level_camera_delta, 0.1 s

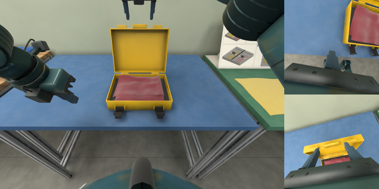R -9 74 538, 1 82 57, 100 0 0, 80. L -214 253 260, 15 92 36, 99 -11 -12, 0. Base. Head 0 42. Camera 1184, 0 67 74, 100 0 0

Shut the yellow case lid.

R499517512 L500500500500500500501 B500500500 E500500
